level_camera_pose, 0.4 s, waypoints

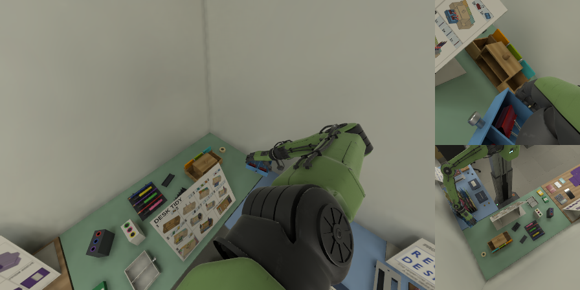R 239 704 512, 8 99 11, -89 2 46, 96, tips 17 -25 116, 22 116 117, 5 115 120, -11 115 118. Base. Head -49 46. Camera 915, 0 72 70, 100 0 0
R560676378508599511411502546096t500500500i500500500m500500500r500500500 B500500500 E500500

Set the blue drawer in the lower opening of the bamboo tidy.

R558676378508599511411502546096t493506501i500484505m500489502r501487504 B500500470
